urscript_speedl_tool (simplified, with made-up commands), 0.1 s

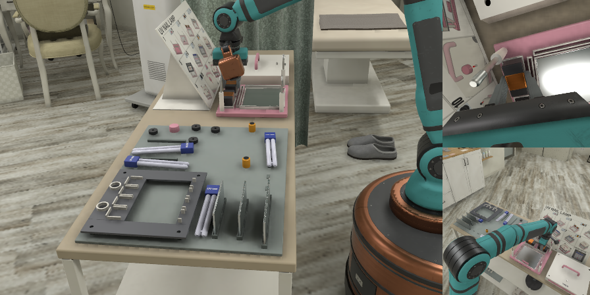R 7 565 1457, 0 100 0, 99 0 -14, 36. Camera 610, -2 48 87, 100 5 0

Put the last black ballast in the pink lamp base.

speedl(in_tool([0.001, 0.000, 0.000, -0.03, -0.05, 0.00]), a=5)
rq_move(137)
